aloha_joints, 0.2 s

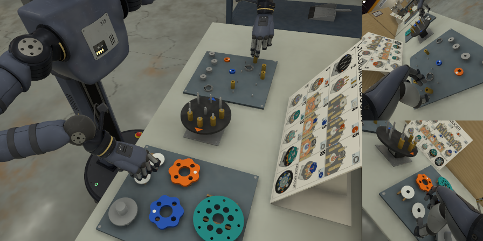R joints 58 82 -65 128 67 -53 26, 449 -285 33, 0 0 -100, 90 43 0, 32, tips 15 15 108, 16 79 109, 6 43 75, -10 40 66, -22 39 60. L joints 70 66 -66 80 114 -77 -65, 537 368 53, 0 0 -100, -27 96 0, 26, tips 15 -26 124, 23 -68 125, 6 -68 125, -10 -40 66, -21 -39 59. Torso joints 642. Base. Camera 830 -571 707, -41 55 -73, 85 51 -9
[1.229, 1.144, -1.159, 1.388, 1.992, -1.349, -1.134, 0.27, 0.015, -0.026, 0.124, 0.023, -0.068, 0.125, 0.006, -0.068, 0.125, -0.010, -0.040, 0.066, -0.021, -0.039, 0.059, 1.005, 1.432, -1.136, 2.235, 1.170, -0.917, 0.446, 0.33, 0.015, 0.015, 0.108, 0.016, 0.079, 0.109, 0.006, 0.043, 0.075, -0.010, 0.040, 0.066, -0.022, 0.039, 0.060, 0.642, 0.000, 0.000, 0.000]

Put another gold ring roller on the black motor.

[1.195, 1.133, -1.162, 1.377, 1.986, -1.320, -1.156, 0.27, 0.015, -0.026, 0.124, 0.023, -0.068, 0.125, 0.006, -0.068, 0.125, -0.010, -0.041, 0.066, -0.021, -0.039, 0.059, 1.005, 1.432, -1.136, 2.235, 1.170, -0.918, 0.446, 0.33, 0.015, 0.014, 0.108, 0.016, 0.079, 0.109, 0.006, 0.044, 0.075, -0.010, 0.041, 0.066, -0.021, 0.039, 0.060, 0.642, 0.000, 0.000, 0.000]
